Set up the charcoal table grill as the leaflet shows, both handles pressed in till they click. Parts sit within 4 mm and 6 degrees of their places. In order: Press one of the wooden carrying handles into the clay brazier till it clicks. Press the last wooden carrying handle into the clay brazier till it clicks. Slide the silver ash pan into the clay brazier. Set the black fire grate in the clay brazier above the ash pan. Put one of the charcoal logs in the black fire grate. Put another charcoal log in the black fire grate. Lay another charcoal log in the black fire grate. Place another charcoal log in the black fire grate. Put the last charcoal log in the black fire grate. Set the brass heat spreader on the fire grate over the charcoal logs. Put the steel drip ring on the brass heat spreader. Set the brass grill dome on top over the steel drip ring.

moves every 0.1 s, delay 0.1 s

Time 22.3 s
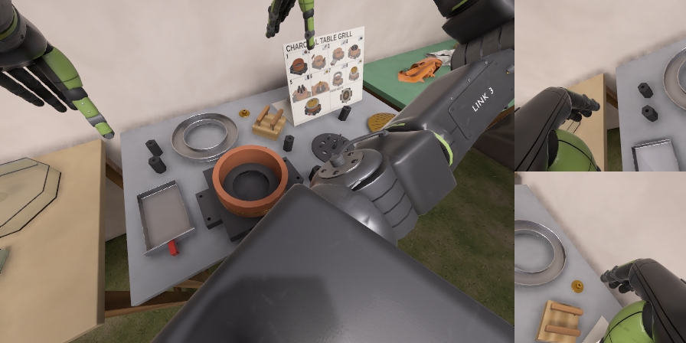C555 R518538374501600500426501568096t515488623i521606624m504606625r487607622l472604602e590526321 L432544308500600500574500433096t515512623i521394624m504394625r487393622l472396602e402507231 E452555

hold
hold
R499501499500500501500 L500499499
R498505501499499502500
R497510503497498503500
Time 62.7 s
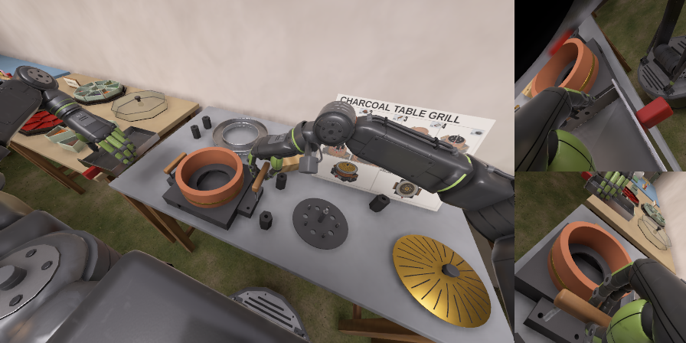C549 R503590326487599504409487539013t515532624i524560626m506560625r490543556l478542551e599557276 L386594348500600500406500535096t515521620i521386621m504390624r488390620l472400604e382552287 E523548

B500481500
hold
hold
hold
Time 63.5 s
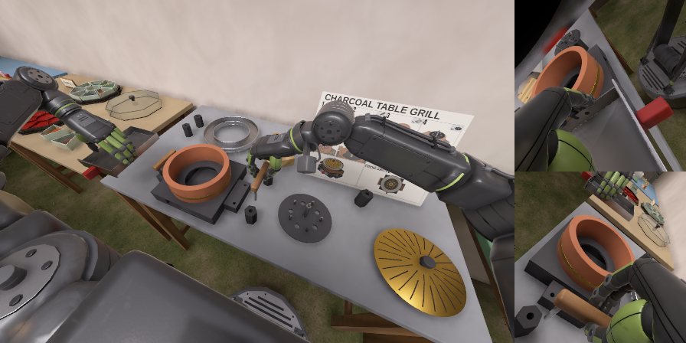C548 R502590327487599504409486539013t515532624i524560626m506560625r490543556l478542551e595557278 L385594349500600500406500535096t515521620i521386621m504389624r488390620l472400604e379552289 E523548

Rt502515495m500494498 L498500499
hold
hold
R498500499
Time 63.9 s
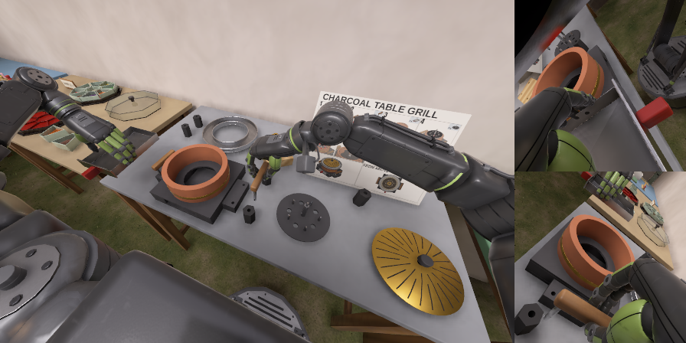C548 R501590327487599504409487539014t515532624i524560626m506560625r490543556l478542551e595557278 L385594349501600500406500535096t515521620i521386621m505389624r488389620l472400604e379552289 E523548

R493503501 L502496498r500514504
R483507505500501500500
R473510509
R469513511500501501500
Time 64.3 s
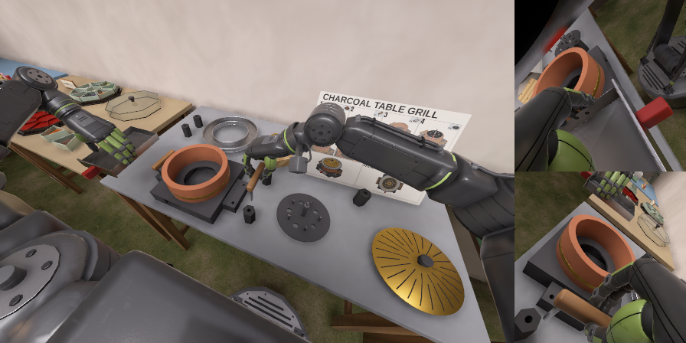C548 R495592329487599504409487540014t515532624i524560626m506560625r490543556l478542551e587558282 L384594349500600500406500535096t515521620i521386621m505389624r487389620l472400604e378552289 E523548

R469515511501502501500 Lr501515504
R478514507
R489511503
R497507500
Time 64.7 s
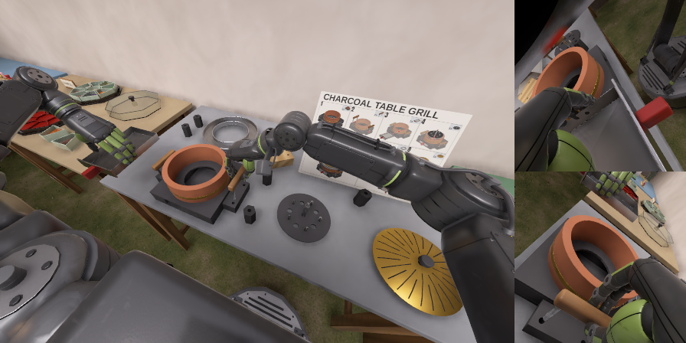C548 R484599334487599504410486541014t515532624i524560626m506560625r490543556l478542551e579561285 L385594349500600500406500535096t515521620i521386621m505389624r487390620l472400604e379552289 E523548

hold
hold
R500498499
hold
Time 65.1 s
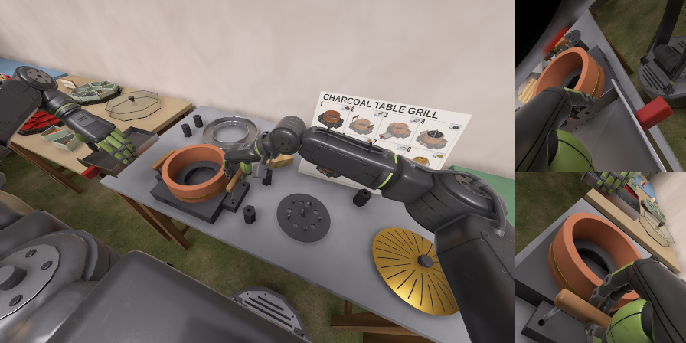C548 R483601334487599505410486541014t515532624i524560626m506560625r490543556l478542551e578562286 L385594349500600500406500535096t515521620i521386621m505389624r487390620l472400604e379552289 E523548

R500500499
R501503498501500500500
R501505498502500500500
R501504499
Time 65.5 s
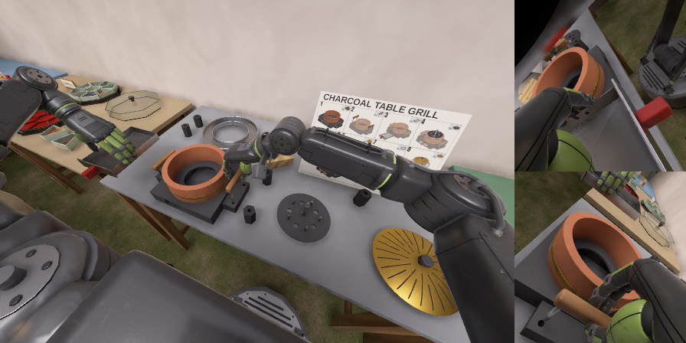C548 R483602334487599506410486541014t515532624i524560626m506560625r490543556l478542551e579563285 L385594349500600500406500535096t515521620i521386621m505389624r487390620l472400604e379552289 E523548

R501505498e500499500
R501506498e499501500
R500506499e498504500
R500506499
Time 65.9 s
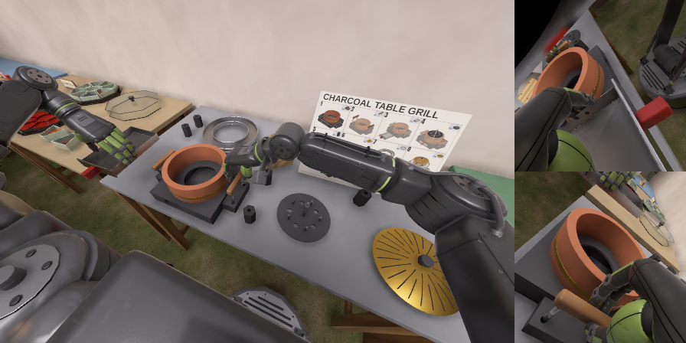C548 R483605334487599506410485541014t515532624i524560626m506560625r490543556l478542551e579564285 L385594349500600500406500535096t515521620i521386621m505389624r487390620l472400604e379552289 E523548

R501504498
hold
hold
R500504499
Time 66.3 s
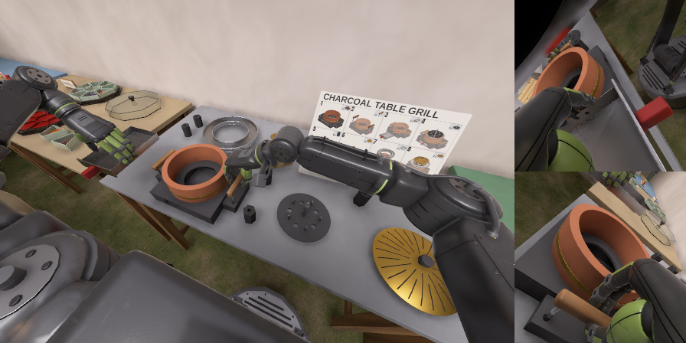C548 R483606334487599506410485541014t515532624i524560626m506560625r490543556l478542551e579564285 L385594349500600500406500535096t515521620i521386621m505389624r487390620l472400604e379552289 E523548

R500510499t503526490i497486495m500488495r500500501l501500501
R501512498t505539480i496479491m499481490
R501510498t506542477i496477489m499480489
R501510499t507543476i496476488m500479488r500501499
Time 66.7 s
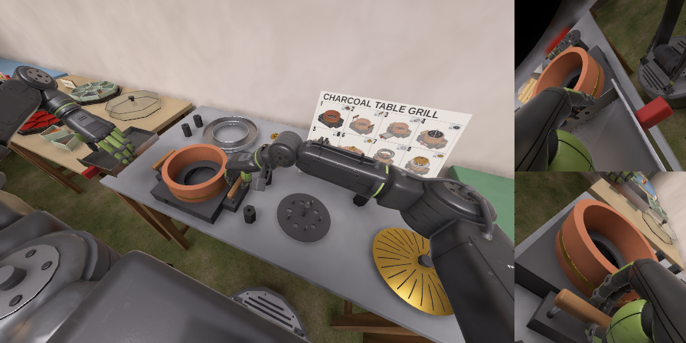C548 R483610334487599506410485541012t515532624i524559625m505560625r490542557l478542551e579567285 L385594349500600500406500535096t515521620i521386621m505389624r487390620l472400604e379552289 E523548

R501513499500500500500
Rt507542476i499476489m501478488l500500499
hold
R501510501
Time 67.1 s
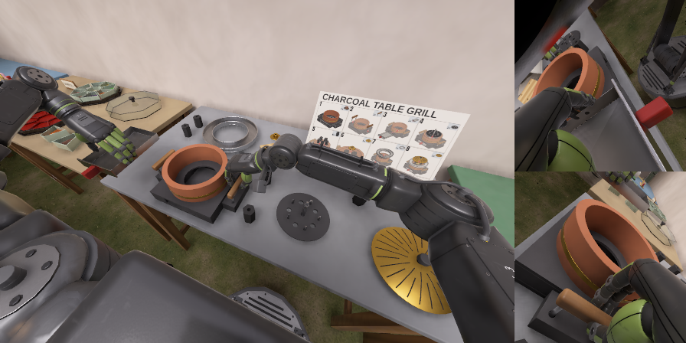C548 R483611334485599507410484540011t514533623i521559625m505559625r490543556l478542551e578568286 L384593349500600500406500535096t515521620i521386621m505389624r487390620l472400604e378552290 E523548

R500507500
R500505500
R500503500
R500502500
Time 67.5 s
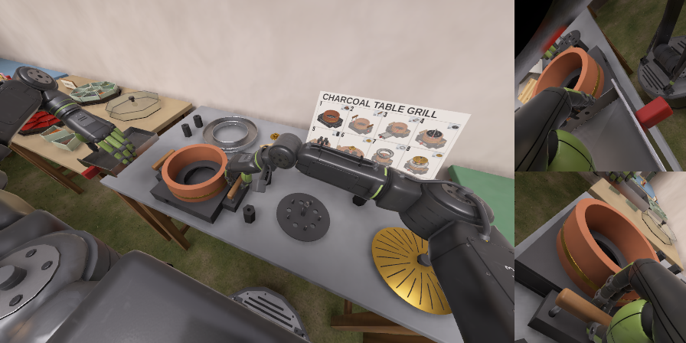C548 R483611334486599507410485540011t514533623i521559625m506559625r490543556l478542551e578567285 L384594349500600500406500535096t515521620i521386621m505389624r487390620l472400604e379552290 E523548

hold
Li500537508m501514501r501516504
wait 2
R500501500
R500499500
R500498499
R500496499
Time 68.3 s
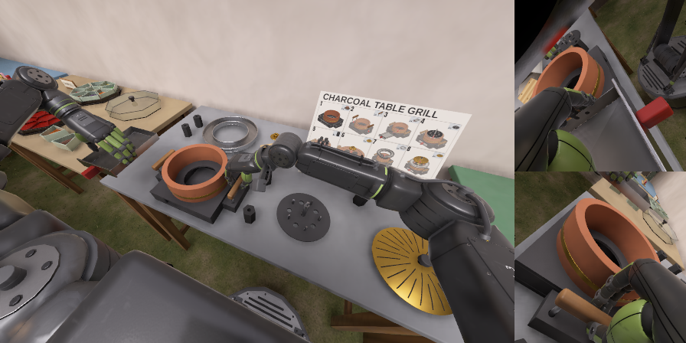C548 R483610334487599506410485541012t515533623i521559625m506559625r490543556l478542551e578567285 L385594349500600500406500535096t515521620i522386621m505389624r488389620l472400604e379552289 E523548

hold
hold
R501497499t503524491i500487496m499489495 L502497493
Rt500501500i500500501m500499500 L503495488
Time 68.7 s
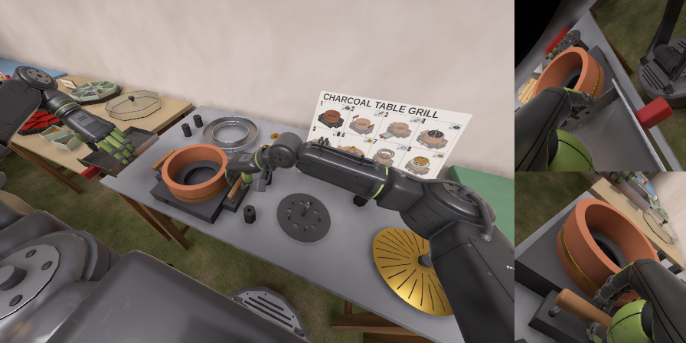C548 R483610333487599506410485541012t515533623i521559625m506560625r490543556l478542551e579567285 L385593348500600500406500535096t515521620i522386621m505389624r488389620l472400604e378552288 E523548

R501498499t500498500i499502500m500502500 L504494480500501500500
R502499499t500496499i499504499m500504499 L506492474
Rt500493499i500509499m500509499r500499502l500499501 L508490466500501499500
R501498498t500493500i502510499m500510499r500500504l501498505 L510489460500501499500
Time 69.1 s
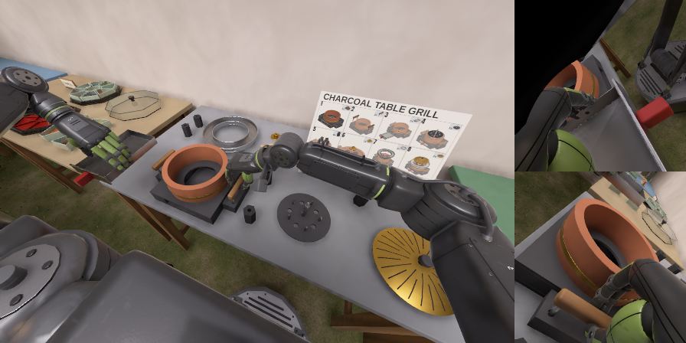C548 R484610334486599507410485541021t515528623i520564625m506564625r490543556l478542551e579567284 L387591337500600500407500537096t515521620i522386621m505389624r488389620l472400604e374551277 E523548

R501491498t500496501i502506500m500506500r500499504l500499504 L510489457500501499500
R501482498i502502500r500497504l501498504 L510489459500502499500
R500470498r500497504l500499504e498481504 L508490465t497459505i499537508m500514501e496492468
R500463499i501499500r500499504l501499504e497477504 L507491471e499488474
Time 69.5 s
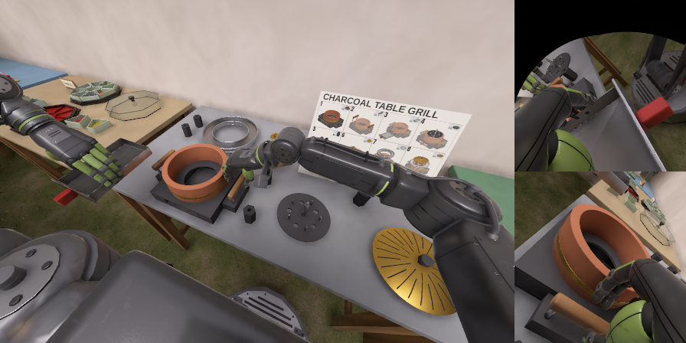C548 R484603334486599507410485541032t515524624i523570625m506570625r490540562l479539556e580563285 L391587321501600500408501539096t515521620i522386621m505389624r488389620l472400604e371549260 E523548

R500468499r500501503e497481503 L505493479e500489482
R500478499m500499500r500500502 L504495487e501490488
R500488499r500500502l500500501 L502497493500501499500e501494495
L501498497
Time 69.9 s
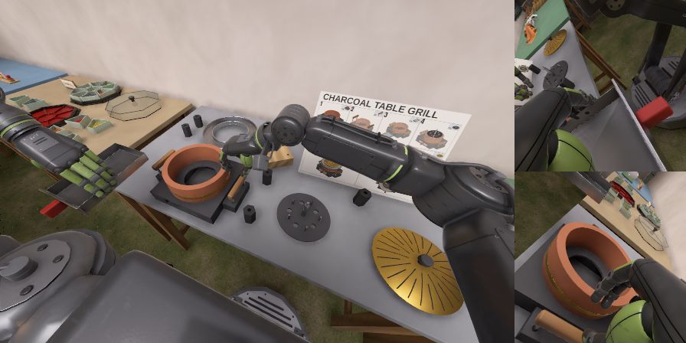C548 R484592334486599507410485541031t515524624i523569625m506570625r490540565l479539559e579557286 L392585314502600500408501539096t515521620i521386621m505389624r488390620l472400604e371544254 E523548

hold
hold
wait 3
R502500499
hold
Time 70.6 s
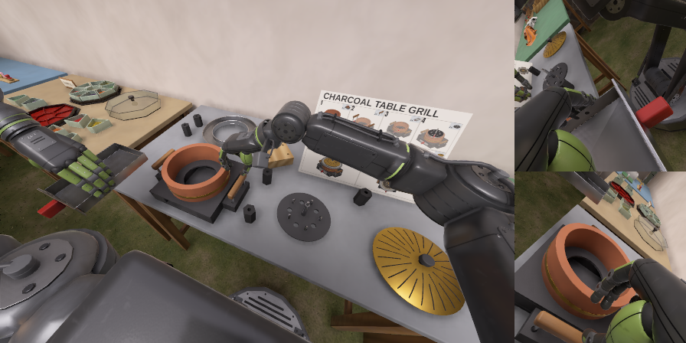C548 R484592334486599507410485541031t515524624i523569625m506569625r490540566l478539559e579557286 L392585314502600500408502540096t515521620i521386621m505389624r488390620l472400604e371544254 E523548

hold
hold
B499496500
B495486500
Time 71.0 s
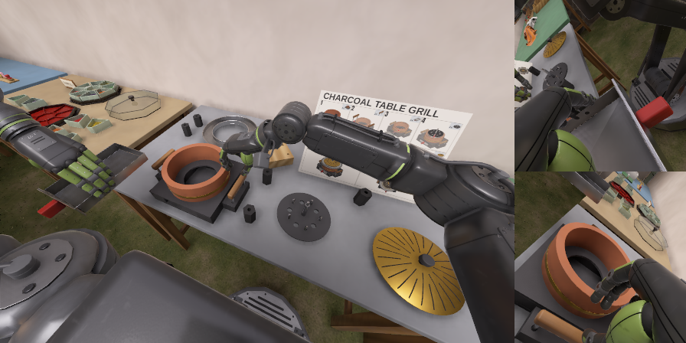C548 R484592334486599506410485541031t515524624i523569625m506569625r490540566l478539559e580557286 L392585314502600500408502539096t515521620i521386621m505389624r488390620l472400604e372544253 E523548

B489472500
B484460499
B481451499
R503497496501500500500 B479448500
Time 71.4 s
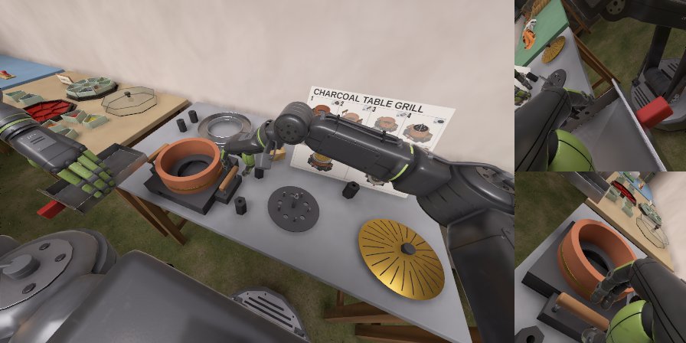C549 R485592333486599507410485541031t515524624i523569625m506569625r490540566l478539559e581557285 L393584313502600500408502540096t515521620i521386621m505389624r488390620l472400604e372544252 E523548

B480449500
B483457500
B488468500
B493481500
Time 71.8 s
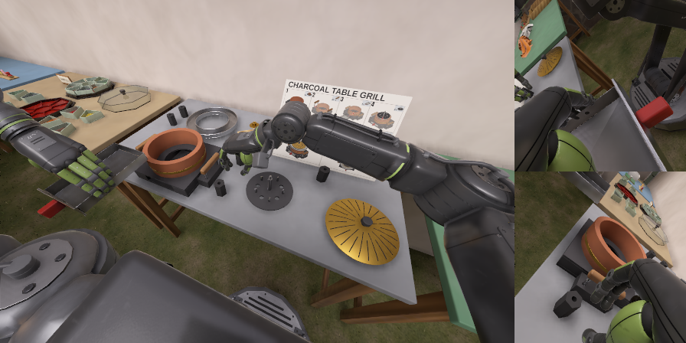C548 R483592335486599507410485541031t515524624i523569625m506569625r490540566l478539559e577557288 L391584315502600500408501539096t515521620i521386621m505389624r488390620l472400604e370544256 E523548

hold
hold
hold
hold
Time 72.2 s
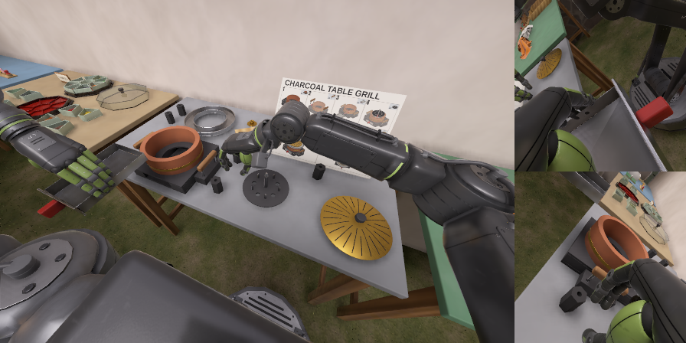C548 R484592334487599507410485541031t515524624i523569625m506569625r490540566l478539559e579557286 L392585314502600500408502539096t515521620i521386621m505389624r488390620l472400604e372544254 E523548

hold
hold
hold
hold
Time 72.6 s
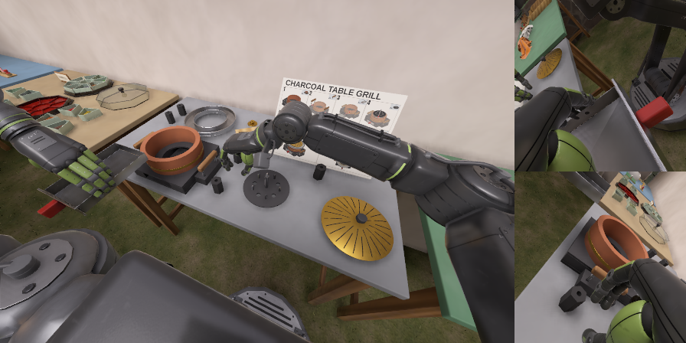C548 R484592334486599507410485541031t515524624i523569625m506569625r490540566l478539559e579557286 L392584314502600500408502540096t515521620i521386621m505389624r488390620l472400604e371544254 E523548

hold
hold
Ri500501500
Rt500494501i499509502m499493496
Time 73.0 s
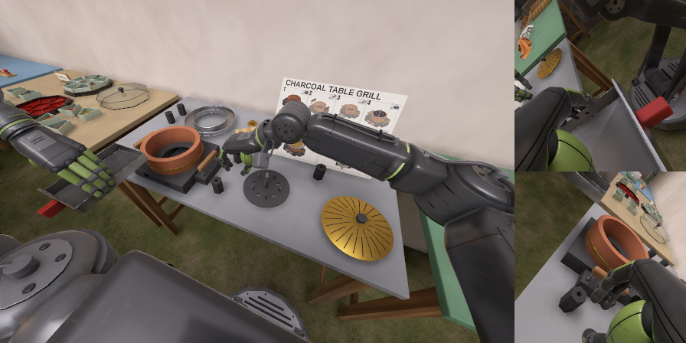C548 R484592334487599507410485541031t515524624i523569625m506569625r490540566l478539559e579557286 L392585314502600500408502540096t515521620i521386621m505389624r488390620l472400604e372544254 E523548

Rt500482502i497521502m499482482
Rt500470500i496530500m499474462
Rt500470498i494527497m500481460
Ri494516496m501495473
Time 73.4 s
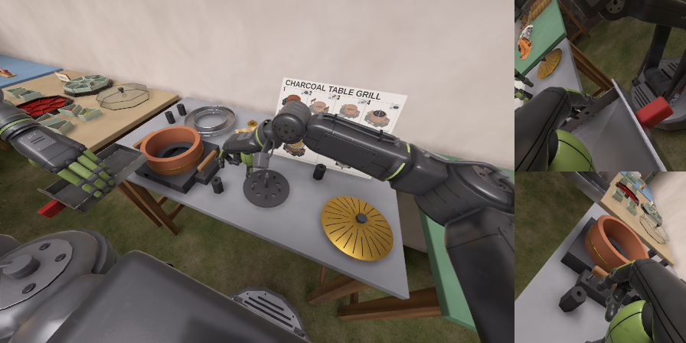C548 R484592334487599507410485541054t515502626i520595627m505546597r490540566l478539559e579557286 L392585314502600500408502540096t515521620i521386621m505389624r488390620l472400604e371544254 E523548

Rm501499488
Rm501500495
Rm500500495
Ri500503499
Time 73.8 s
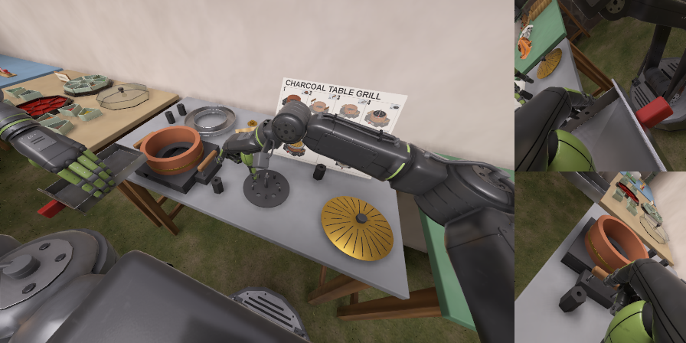C548 R484592334487599507410485541070t515488623i515603625m506543576r490540566l478539559e579557286 L392585314502600500408502540096t515521620i521386621m505389624r488390620l472400604e371544254 E523548

hold
hold
hold
hold
R502500500t500508501i500496501 L501503499
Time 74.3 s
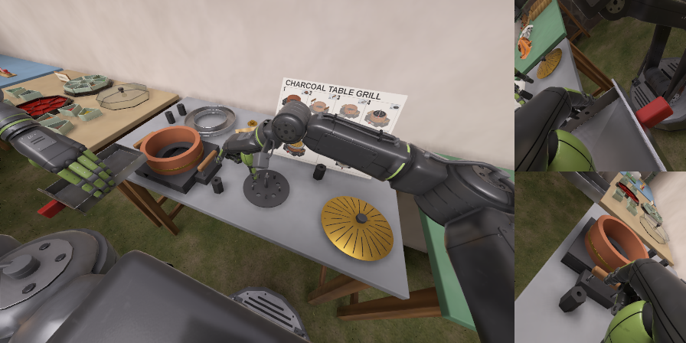C548 R484592334487599507410485541072t515488623i515605624m506544574r490540566l478539559e579557286 L392585314502600500408502540096t515521620i521386621m505389624r488390620l472400604e371544254 E523548

R504501500500501500500t500516501i500488502 L501509499
R506502501500502500500t500515499i500488501 L501517499
R508502503500502499500t500512494i500492500 L501525499
R510503504499503499500t501511486i500497498 L501533499
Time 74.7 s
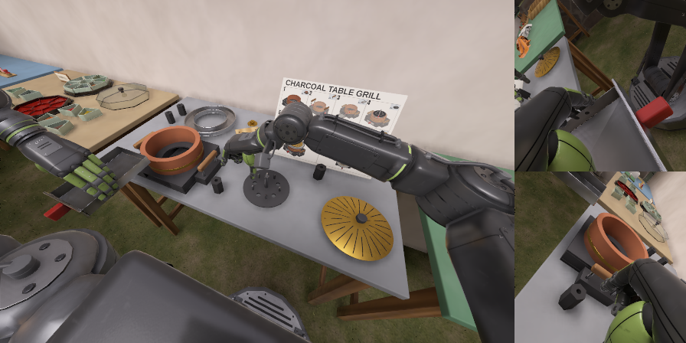C548 R485593334487599507411485542052t515502624i515593627m506544574r490540566l478539559e580557286 L392590314502600500408502540096t515521620i521386621m505389624r488390620l472400604e371545254 E523548

R512504505499503499500t501511484i500494490 L501537499
R515506507499504499500t501511488i500491485 L501534499500500501500
R516506508499505498500t500506494i501490483 L501528500
R517506508499505498500i501490490 L501519500
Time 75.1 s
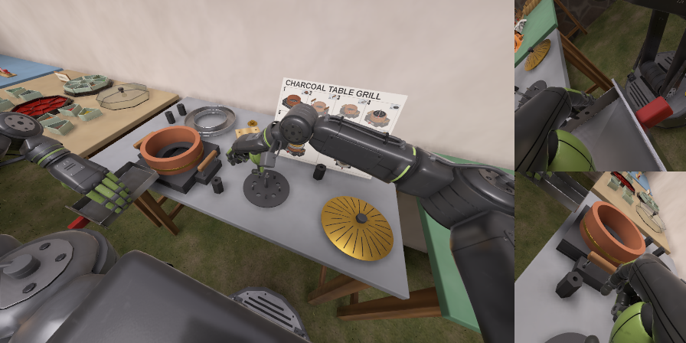C548 R491596338489599506413488548030t516517607i515581615m506544574r490540566l478539559e583558285 L392607314501600499408501540096t515521620i521386621m505389624r488390620l472400604e371546255 E523548

R518506508499505498500t500502499i500500501 L501511499
R519508508499505499500t501509498i500496502m500500499r500500499l500500499 L501504498
R519508508499505499500t501504500i501498498m500499500r500499500l501500500
R518508508499505498500i501494496r500500501
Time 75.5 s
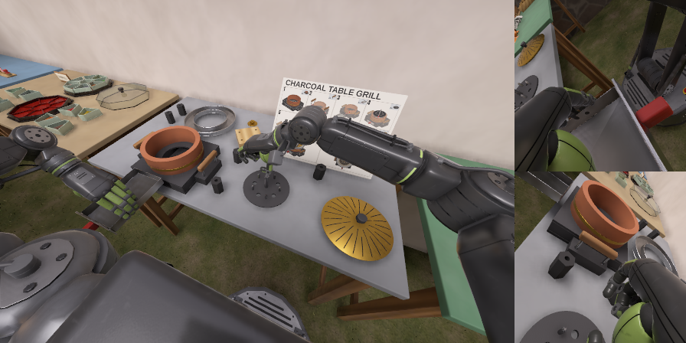C548 R498599341492600505416490554025t516521606i516577611m506544574r490540566l478539559e585559283 L392612314501600499408501540096t515521620i521386621m505389624r488390620l472400604e371546256 E523548

R516508508499505498500t500503499i500496498m500500499r500500499l500500499 L500498499
R513508506499505499500t500499501i500498500m500500501r500501500l500500501
R511508505499504499500t500504499i501492497m500500499r500500499l500500499
R508507503499503499500t500497501i500500499m500500501r500500501l500500501
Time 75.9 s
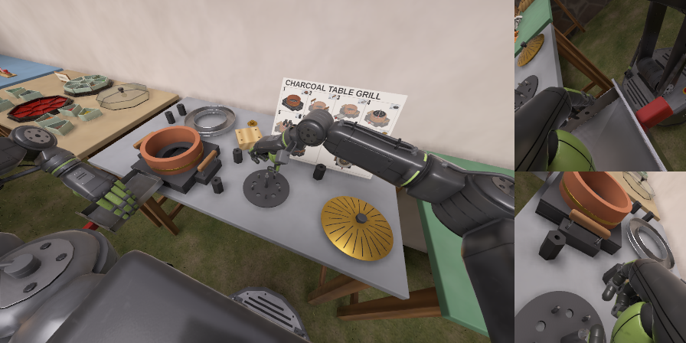C548 R506603345495600503421494561017t517525606i517571608m506543574r490540565l479539559e588560282 L392613314501600499408501540096t515521620i521386621m505389624r488390620l472400604e371546256 E523548

R506506501i500501500
R504505500500502499500
R502503500
R500501499
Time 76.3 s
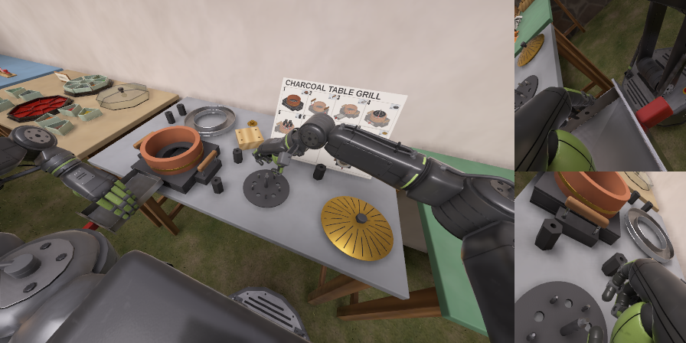C548 R508607346496600502423496563019t517523606i517570607m506543574r490540566l478539560e588561282 L392612314501600499408501540096t515521620i521386621m505389624r488390620l472400604e371546256 E523548

hold
L501498499
hold
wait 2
R500498499e500496500
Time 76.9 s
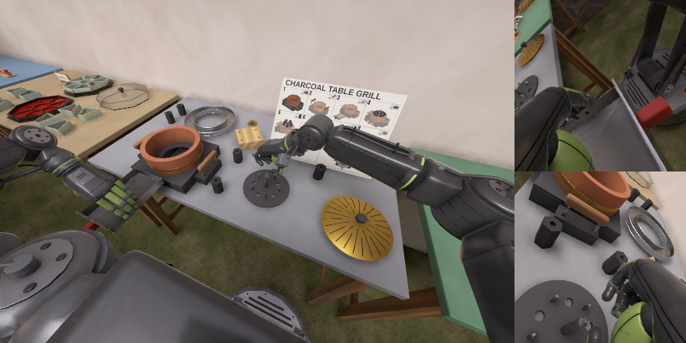C548 R508607346496600503423496563020t517523606i517571607m506544574r490540566l478539560e588561282 L392612314501600499408501540096t515521620i521386621m505389624r488390620l472400604e371546256 E523548

L501498500
hold
hold
hold
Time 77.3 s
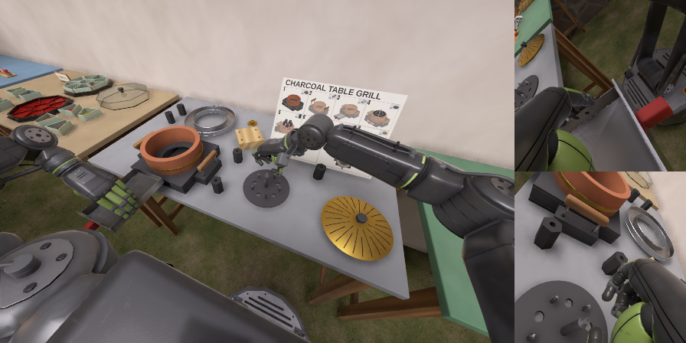C548 R508607346496600503423495563020t517523606i517571607m506544574r490540566l478539560e588560282 L392612315501600499408501540096t515521620i521386621m505389624r488390620l472400604e371546256 E523548

R501505498 L502495499497499502500
R502513497 L504492499492497504500
R502519498500500501500 L505490500488496505500
R502521499t501505500i501495500 L506490501487496505500
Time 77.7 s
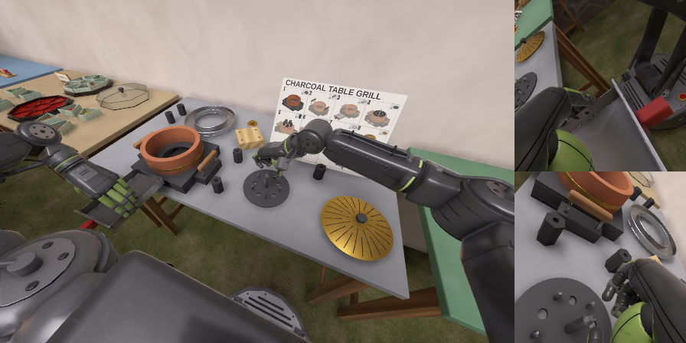C548 R508612346496600502423495563020t517523606i517571607m506544574r490540566l478539560e588564282 L393610314496599488407501536096t515521620i521386621m505389624r488390620l472400604e371545260 E523548

R501518499 L505500501490497504500
R500513498 L502510500495499503500
R500506498501500500500t500502500i500495500 L501514499498500501500
Rt500501500 L501513498
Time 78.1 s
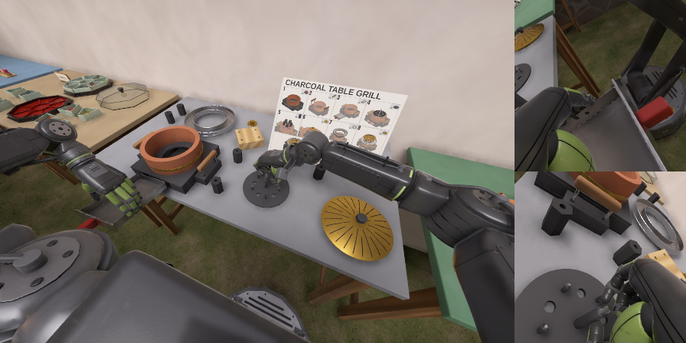C548 R508618346496600503423495563012t518528606i518565607m506544574r490540566l478539560e588567281 L394613314492597478406500534096t515521620i521386621m505389624r488390620l472400604e372546266 E523548

Rt500502500i500495500 L501507498
Rt500503500i500495500
Rt500504500i501495500
Rt500504500i501495500
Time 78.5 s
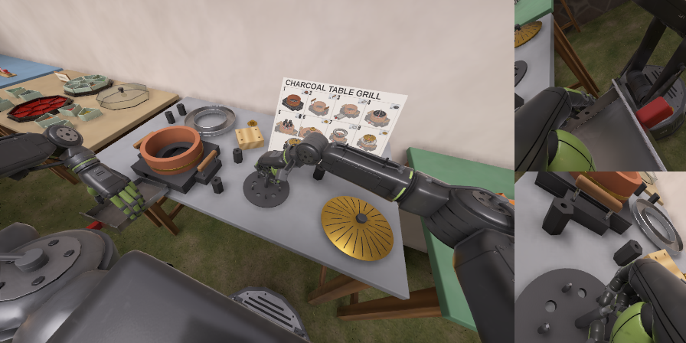C548 R508618346496600503423495563006t517531607i518560608m506543574r490540566l478539560e588567281 L394616314492597478406500534096t515521620i521386621m505389624r488390620l472400604e372546266 E523548

Rt500504500i500500499
Rt500503500i500501500 Lt496459505i498538508r501517504
Rt501503498i501495498
Rt502512493i503485492m500500497r500500497l501501498
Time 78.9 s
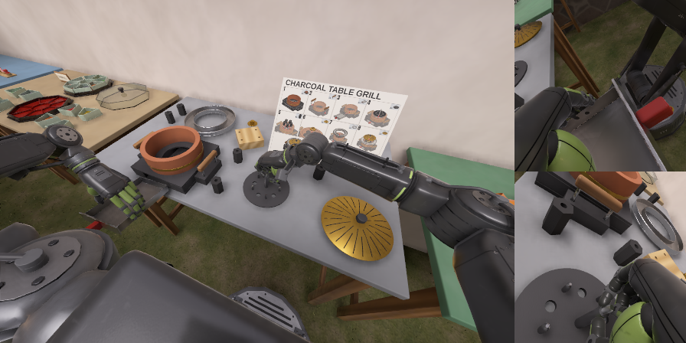C548 R508618346496600503423495563003t518534606i519559608m506544574r490540566l478539560e588567281 L394616314492597478406500534096t515521620i521386621m504390624r487390621l472400604e372546266 E523548

Rt503520487i505478485
Rt503522485i505477483m500500497r500500497l501500497 L500498499
Rt503523485i506476483m500500497r500500497l501500497
Rt502520488i505479486m500500497r500500497
Rt502516491i504482489m500500497r500500497l500500498
